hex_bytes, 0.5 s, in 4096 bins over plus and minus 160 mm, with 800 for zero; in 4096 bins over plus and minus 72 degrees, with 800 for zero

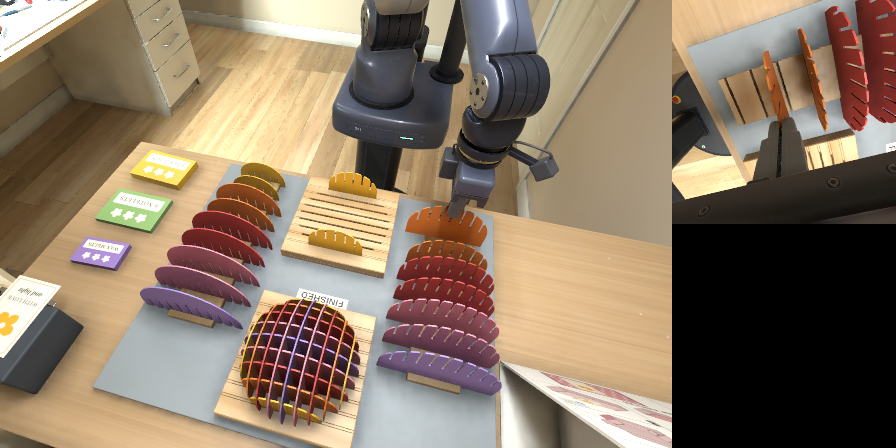R 207 459 382, 1 100 1, -25 1 -97, 1. Base. Camera 1441, 2 80 60, 100 -2 0

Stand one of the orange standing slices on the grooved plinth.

2DB6646F57F9837800FFF800800800
